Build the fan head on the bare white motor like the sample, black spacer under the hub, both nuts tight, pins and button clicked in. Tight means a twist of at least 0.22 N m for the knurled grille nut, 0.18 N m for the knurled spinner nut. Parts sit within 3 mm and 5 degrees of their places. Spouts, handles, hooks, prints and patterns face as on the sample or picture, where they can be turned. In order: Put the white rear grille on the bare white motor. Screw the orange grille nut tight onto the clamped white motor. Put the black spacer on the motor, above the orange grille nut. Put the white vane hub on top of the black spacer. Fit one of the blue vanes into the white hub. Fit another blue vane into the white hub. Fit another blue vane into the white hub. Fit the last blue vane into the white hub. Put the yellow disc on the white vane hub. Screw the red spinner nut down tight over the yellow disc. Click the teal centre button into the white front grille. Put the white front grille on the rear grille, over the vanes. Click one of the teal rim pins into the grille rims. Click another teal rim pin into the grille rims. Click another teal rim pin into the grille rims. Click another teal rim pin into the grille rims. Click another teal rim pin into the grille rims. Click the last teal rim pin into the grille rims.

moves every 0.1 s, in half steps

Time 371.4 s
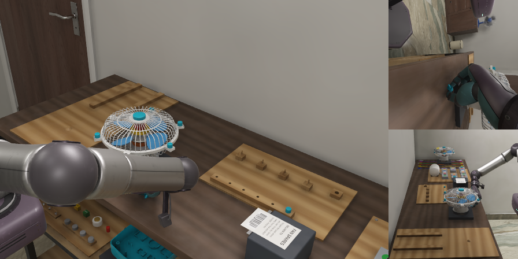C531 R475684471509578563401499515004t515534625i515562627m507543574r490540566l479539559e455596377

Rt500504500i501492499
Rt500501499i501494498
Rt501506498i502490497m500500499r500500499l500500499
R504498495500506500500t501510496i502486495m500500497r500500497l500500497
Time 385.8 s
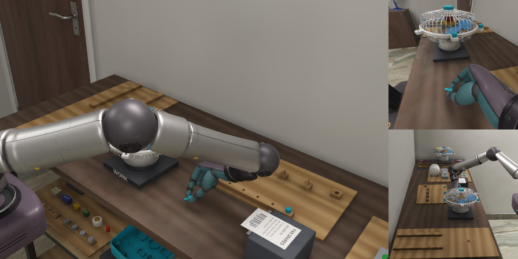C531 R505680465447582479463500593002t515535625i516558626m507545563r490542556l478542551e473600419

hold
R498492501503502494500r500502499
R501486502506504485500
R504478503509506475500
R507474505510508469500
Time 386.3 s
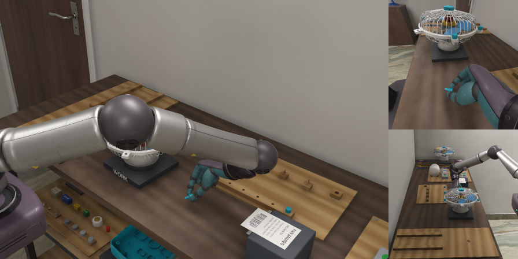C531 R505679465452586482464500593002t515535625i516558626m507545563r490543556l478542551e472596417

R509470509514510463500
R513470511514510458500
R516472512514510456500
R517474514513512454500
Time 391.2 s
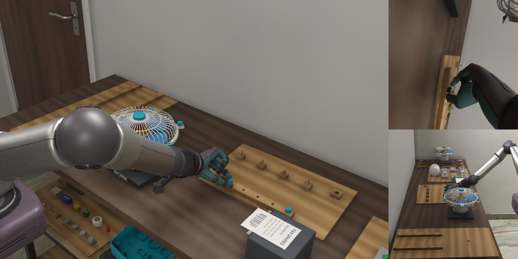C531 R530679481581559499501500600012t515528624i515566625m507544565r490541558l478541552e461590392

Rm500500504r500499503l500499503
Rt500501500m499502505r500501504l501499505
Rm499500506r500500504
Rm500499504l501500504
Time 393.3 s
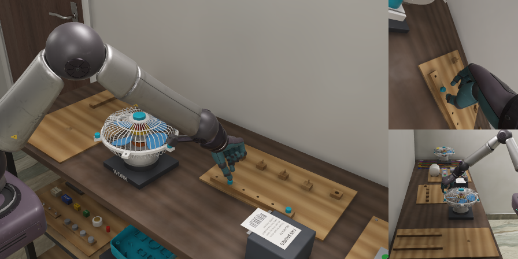C531 R531672481532594491528500596012t515528624i515566626m506543574r490540566l479539560e451566424

R507490496513518541500
R507494496514518538500
R505496497512516534500
R503498496510512526500
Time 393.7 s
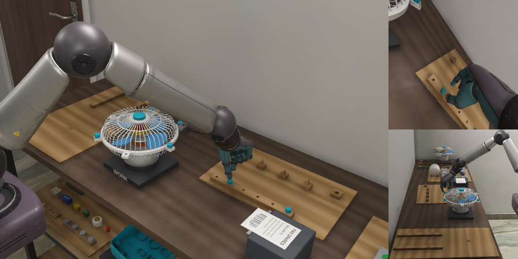C531 R532671481509600496537500593012t515528624i515566626m506543574r490540566l479539560e453568429

R501498497509508520500
hold
hold
hold
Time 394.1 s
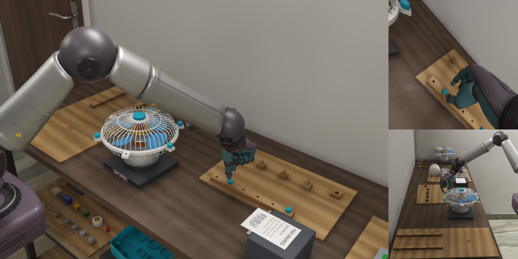C531 R532671481500600500541500591012t515528624i515566626m506543574r490540566l479539560e455570429

hold
R497512499500502500500
R496526500
R496534500
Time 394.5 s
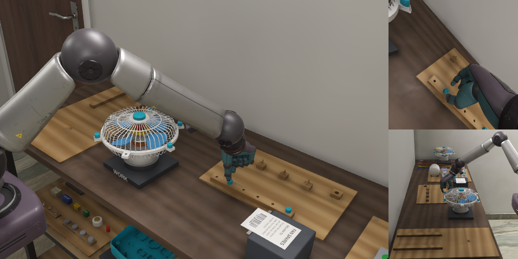C531 R532673481500600500541500591012t515528624i515566626m506543574r490540566l479539560e456570429

R496532500
R497526499
R497520499
hold
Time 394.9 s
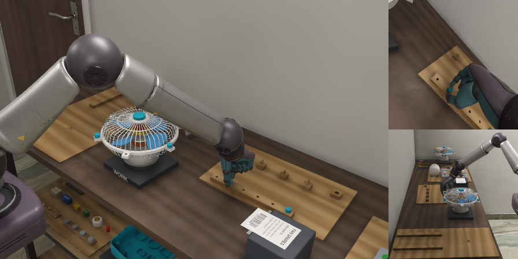C531 R531678481500600500541500591012t515528624i515566626m506543574r490540566l479539560e458573429

hold
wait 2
Rt500505500i500494500
hold
Rt500505500i500494500
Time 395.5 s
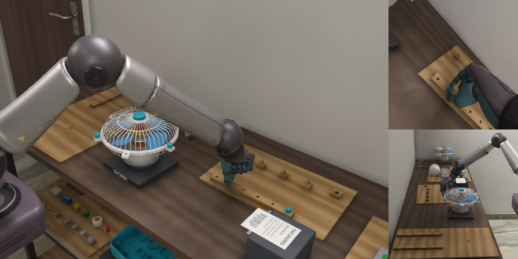C531 R531678481500600500541500591006t515531624i515562626m506543574r490540566l479539560e458573428

Rt500504500i501494500
Rt500504500
Rt500503499i501495498
Rt500508497i501491496m500500498r500500498l500500498
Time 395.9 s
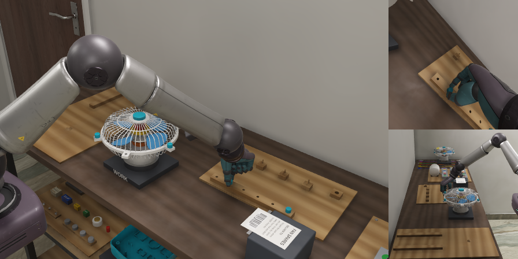C531 R531678481500600500541500591003t515533625i516559626m506543574r490540566l479539560e458573428

Rt501513495i502486494m500500497r500500497
Rt501515495i502486495m500500497r500500497l501500497
Rt502514495m500500497r500500497
Rm500500497r500500497l501501497
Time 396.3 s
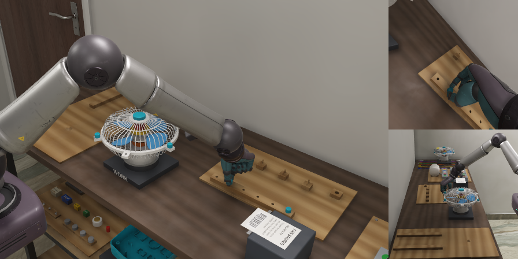C531 R531678481500600500541500591002t515534624i516558625m506544571r490540562l479539557e458573428

Rt502513496m500500497r500500497
Rm500500497r500500497l500500498
Rm500500497r500501497l500500498
R497496499
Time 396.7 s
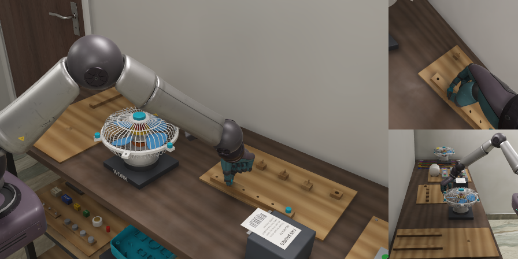C531 R531678481500600500541500591002t515534624i516558625m506544567r491540559l479540554e458573428

R497482499m500500497l500501498
R497464499m500500497r499501498
R496440500
R492420502500502500500m500501498r499501499l500501499
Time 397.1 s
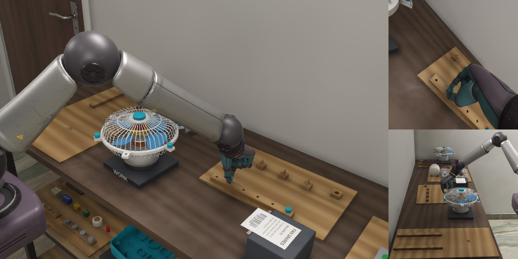C531 R531675481500600500541500591002t515534624i516558625m506544564r490541557l479541552e456571429

R478400510500504500500
R464388518500506500500
R447384527500508500500
R432388535500508500500
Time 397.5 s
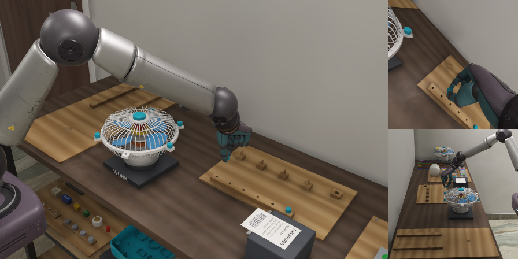C531 R527657483500600500544500590002t515534624i516558625m506545563r490542556l478541551e445561430

R418396543500510500500
R409404546500510500500
R402416550500510500500
R395426554500510500500
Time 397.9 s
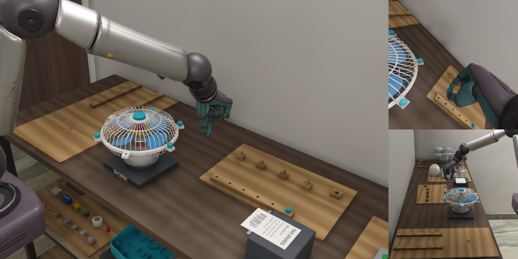C531 R513640491500600500549500587002t515534624i516558625m506545563r490542556l478541551e428551433

R390436556500510500500
R386444558500510500500
R383452558501510502500
R382458559501510502500
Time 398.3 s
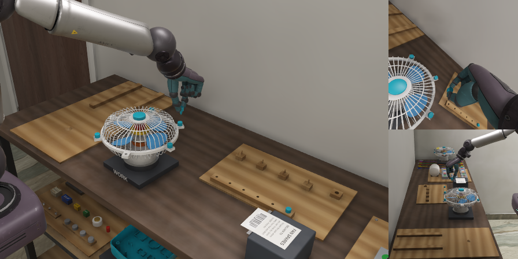C531 R494630500500600500554500584002t515534624i516558625m506545563r490542556l478541551e411545433

R380466559500510500500
R379476562500510500500
R377486563500510500500
R377498563501508502500
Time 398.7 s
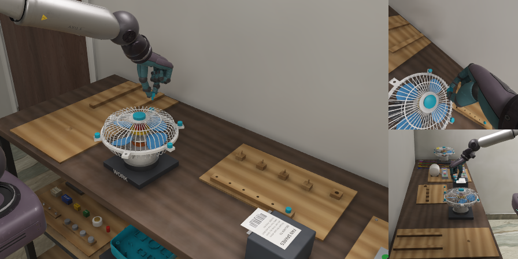C531 R474626510501600500559500581002t515534624i516558625m506545563r490542556l478541551e399543431

R379512562501508502500
R383526558501508502500
R395546554500510500500
R409564546500508500500
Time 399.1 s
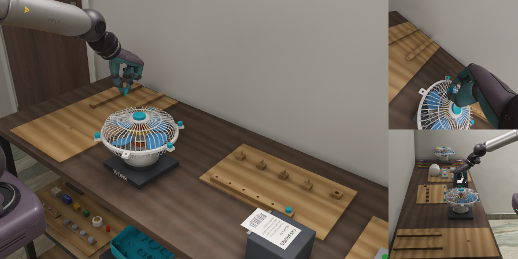C531 R454630520500600500563500578002t515534624i516558625m506545563r490542556l478541551e394543429

R434576534500508500500
R459576520
R480566509
R492550502
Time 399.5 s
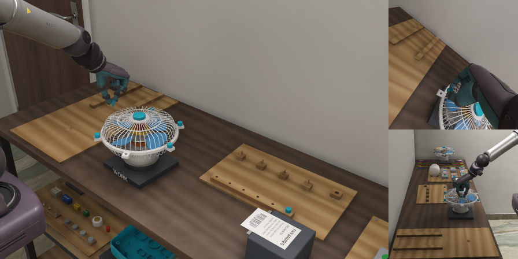C531 R445641525500600500565500576002t515534624i516558625m506545563r490542556l478541551e398543434

R496530497
R498514496
Rt503513496r500501500
hold
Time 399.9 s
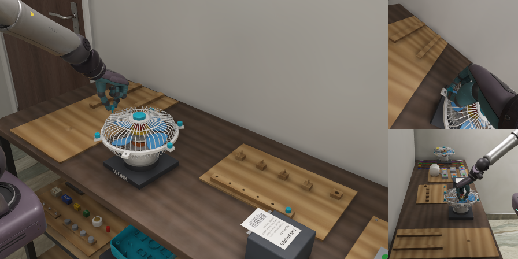C531 R445646525500600500566500575002t515534624i516558625m506545563r490542556l478541551e399543436

hold
hold
hold
R503498496
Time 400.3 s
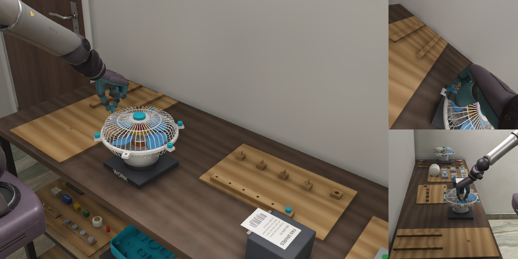C531 R445646525500600500566500575002t516534624i516558625m506545563r490543556l478541551e399543436

hold
hold
hold
R501506497500502500500
R503512496
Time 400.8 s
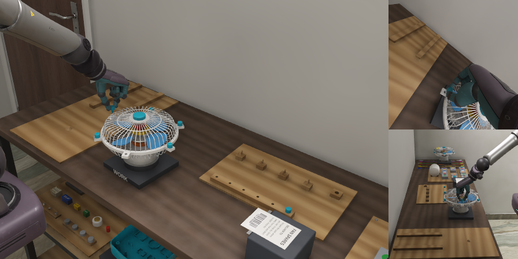C531 R445646525500600500566500575002t516534624i516558625m506545563r490543556l478541551e399543436

R503516496
R501514497
hold
hold
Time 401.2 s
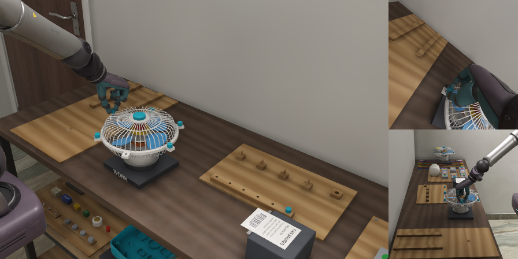C531 R445649525500600500566500575002t516534624i516558625m506545563r490543556l478541551e400544438

hold
hold
R501504497t500514496
R501508497
R500512496
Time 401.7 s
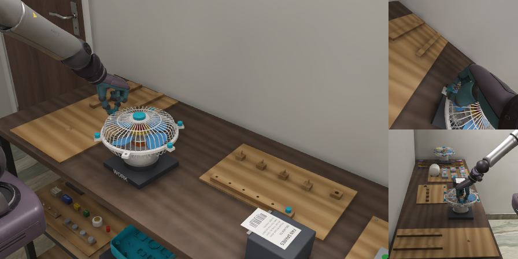C531 R445650525500600500566500575002t516534624i516558625m506545563r490543556l478541551e400544438

R498512496
R498514496
R501514497501500502500
hold
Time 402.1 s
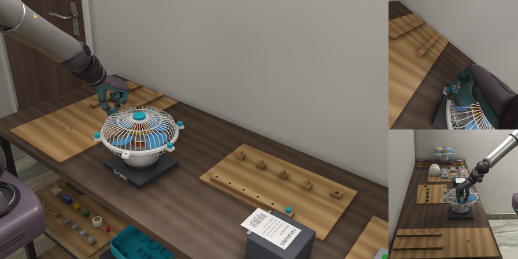C531 R445651525500600500566500575002t515534624i516558625m506545563r490543556l478541551e401544439

R503510496
hold
hold
R500502496
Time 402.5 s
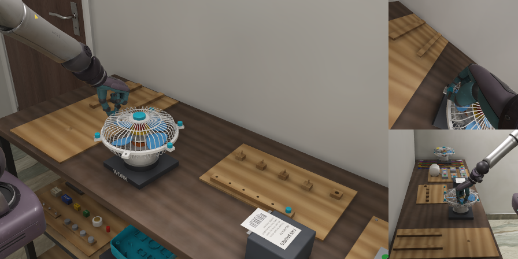C531 R445651525500600501566500575002t515534624i516558625m506545563r490543556l478541551e401544439

R500498496
hold
hold
hold
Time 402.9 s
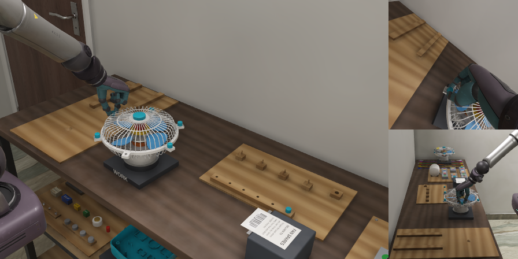C531 R445651525500600500566500575002t515534624i516558625m506545563r490543556l478541551e401544439

R501498497t502510497i502489497
Rt501503499i501496499
Rt500499500i500501500
R501500497t499497500i499503500
Rt499497500i499503500
Rt500498500
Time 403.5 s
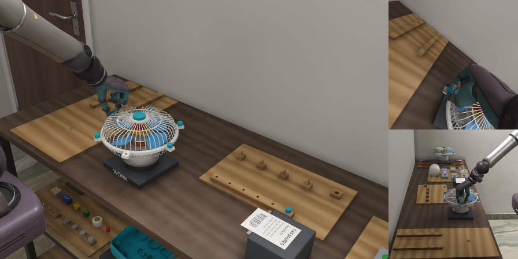C531 R445651525500600500566500575007t515531624i515561626m506545563r490543556l478541551e401544439

Ri500502500m500500502r500499502l500499501
Rm500497504r500499504l501497503
R499496498m500500505l501498505
R499488498503500496500m500498505r500499506l500499503
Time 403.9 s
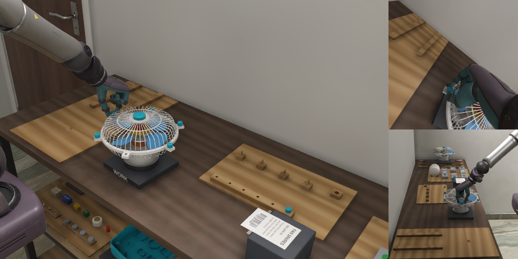C531 R445651525500600500566500575008t515530624i515563626m506544567r490541560l479539555e401544439

R500478496508500493500m500500507r500499505l500500502
R499472494513502486500r500499505l500500502
R496474493518502483500m500501504r500500502l501500502
R493480495517500486500r500500501l501500502
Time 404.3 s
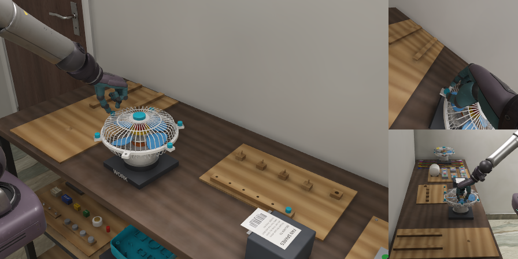C531 R445647524507599508566490574008t515530624i515563626m507543574r490540565l479539557e397543436

Rl501500502
hold
hold
hold
hold
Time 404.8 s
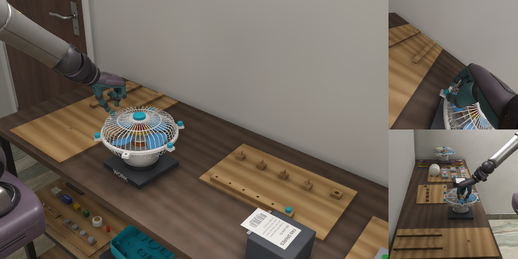C531 R445646524509599511566486574008t515530624i515563626m507543574r490540566l479539559e395543434

Rt500505500i501493500
hold
Ri501493499
Rt500504500i501493499
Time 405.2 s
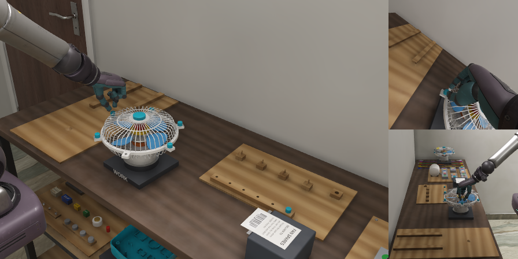C531 R445646524509599511566486574000t515535624i517556625m507543574r490540566l479539559e395543434

Rt499504500
Rt500504500i500496500
Rt500504500
Rt500505500
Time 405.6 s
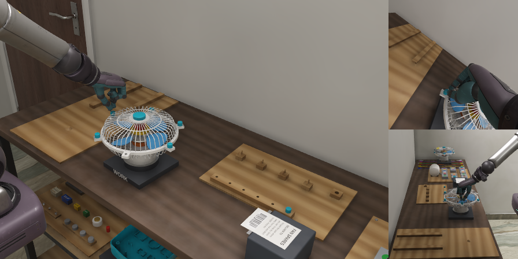C531 R445646524509599511566486574000t515539625i517552626m506543574r490540566l479539559e395543434

Rt500502499i500497499
Rt501508497i502491497m500500499r500500499l500500499
Rt501505498i501494498m500500497r500500497l500501498
hold
Rm500500497r500500497l500501498
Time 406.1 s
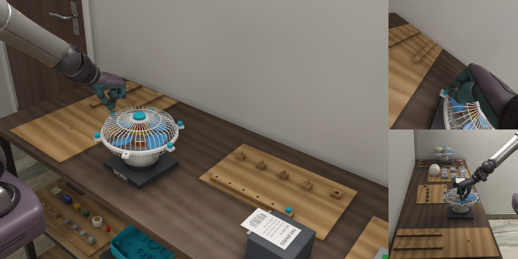C531 R445646524509599511566486574000t515540624i517551625m507544572r490540564l479539557e395543434

Rm500500497r500501498l500500498
R501504497r500501498
R502528499i501496499
R499554498497500499500t500504499m500500499
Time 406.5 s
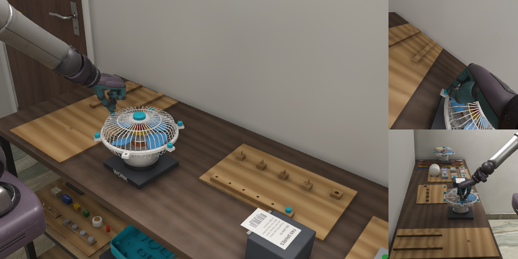C531 R445648524509599511566486574000t515540624i517551626m507544569r490541561l478540555e396543435

R499554498l501501500
Rt501504499i501494498
Rt502510497i502487495r500500499l500500499
R502526499t503515495i503480492m500501498r500501498l500500498
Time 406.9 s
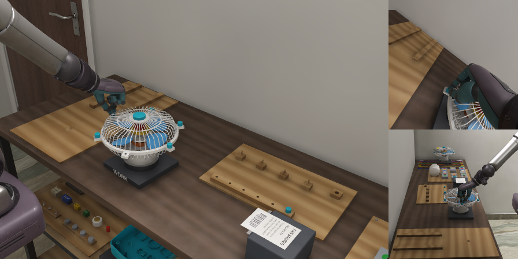C531 R444651524510599511566485574000t514543623i517553626m507544568r490541560l478540555e397543439

Rt503515494i503479491m500500497r500501497
Rm500500497l501501498
Rm500500497r500501497l500501498
R503520501t502513495i502481492m500501499r500500498
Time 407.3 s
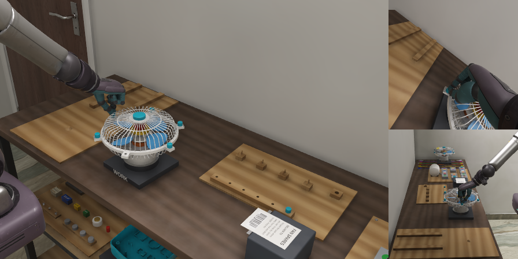C531 R444651524510599511566485574000t514543623i518552626m507544564r490543557l478541552e397543438

R503506501496500502500t502505498i501491496m500500503r500499502l501500502
R503488501t501493501i498504499m500500506r500499504l501498506
R501468502t500488501i497511499m500500506r500498508l500499504
R500456500t501487502i498512500m500500506
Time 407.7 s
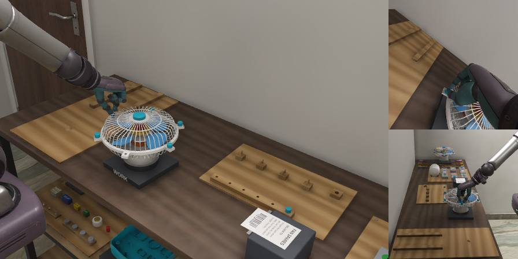C531 R445648525510599510566486574002t515535624i516559625m507544570r490540563l479540556e396543437

R499462498i498508501m500499504r500499504l500500502
Rt500497500i499502500m500499503
hold
Rt500501500l500500501
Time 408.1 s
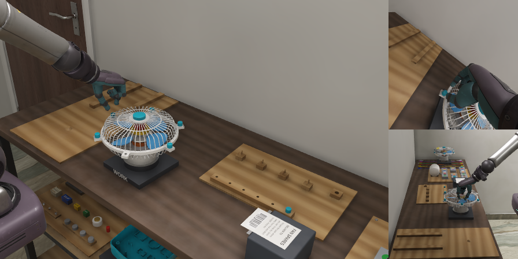C531 R445645525509599510566486574008t515530625i515563625m507543574r490540566l479540558e395543433

Rl500500501
R501496497t500498500i500503500
R503486496
R508470493500502500500
R522454486500504500500
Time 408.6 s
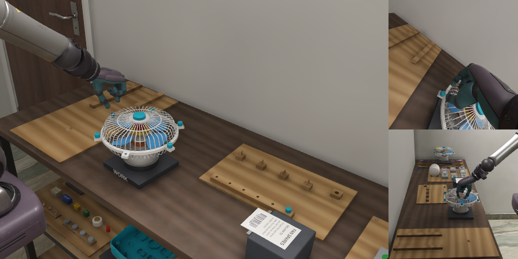C531 R445642524510599510566486574011t515528624i515566625m507543574r490540566l478540559e395543432

R538444474499506503500
R564444458499506503500
R585452446499508503500
R602466437498510501500
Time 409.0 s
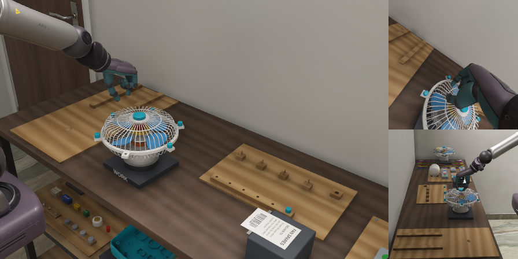C531 R454634519509599509569488571012t515528624i515566625m507543574r490540566l478540559e392542427

R613478431498510501500
R616490429496510502500
R618496428496512502500
R618504428496512502500
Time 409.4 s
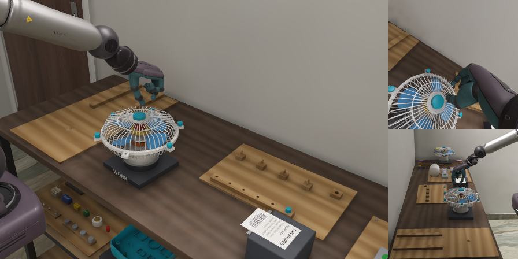C531 R473631508508599507574490567012t515528624i515566625m507543574r490540566l478540559e394543429

R617508426499512503500
R617514426499512503500
R617518426498514501500
R617522426496514502500
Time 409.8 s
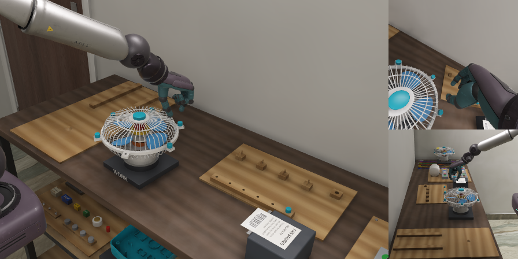C531 R493633497507600505579492561012t515528624i515566625m507543574r490540566l478540559e402543434

R615524427496514502500
R615528427497514504500
R613530428499514503500
R613532428499514503500
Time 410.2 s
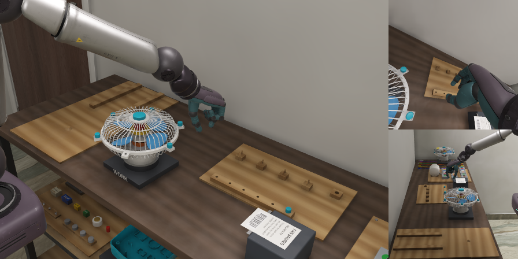C531 R515639484504600503584495554012t515528624i515566625m507543574r490540566l478540559e416547438

R612534429498514501500
R612538429498512501500
R610542430498512501500
R610544430499512503500e592552506
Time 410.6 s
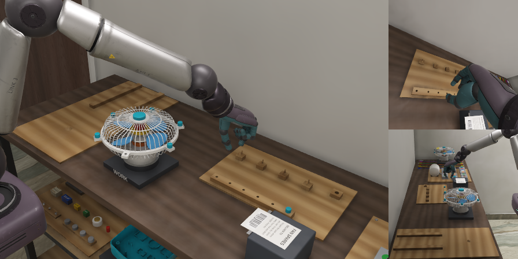C531 R534645472503600502588496548012t515528624i515566625m507543574r490540566l478540559e431553439

R609546433499514503500e592558506
R607552434499514503500
R604556436498512501500
R598562437498512501500
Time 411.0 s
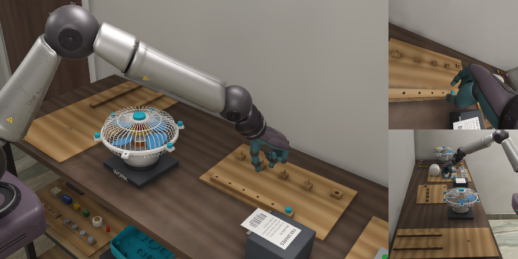C531 R552654462501600501591499541012t515528624i515566625m507543574r490540566l478540559e447563439

R592566443498510501500
R576568451498508501500
R561566462500506500500
R540558473500506500500
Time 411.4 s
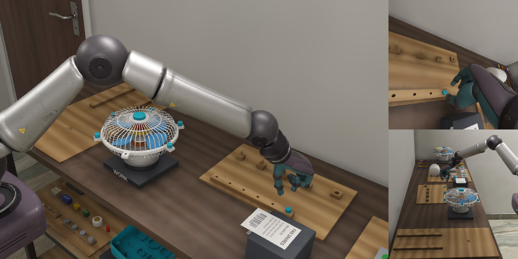C531 R564664455500600500593500538012t515528624i515566625m507543574r490540566l478540559e459576437

R522548486
R510530492
hold
R499504498
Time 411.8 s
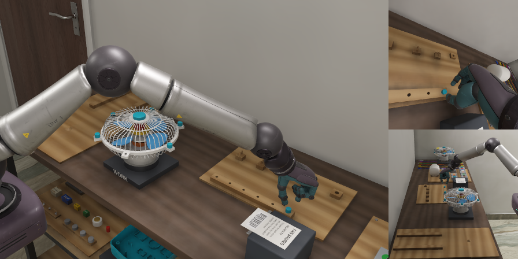C531 R568671453500600500593500536012t515528624i515566625m507543574r490540566l478540559e463581437

hold
hold
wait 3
R495496503
hold
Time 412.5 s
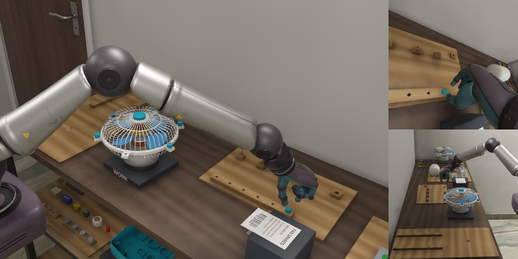C531 R567671453500600500593500536012t515528624i515566625m507543574r490540566l478540559e463581437

hold
hold
hold
R496510500
R494522501
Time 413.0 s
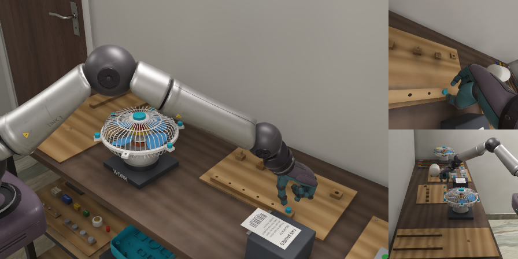C531 R567671453500600500593500536012t515528624i515566625m507543574r490540566l478540559e463581437

R496532500
R496532500500502500500
R497526499
R497520499
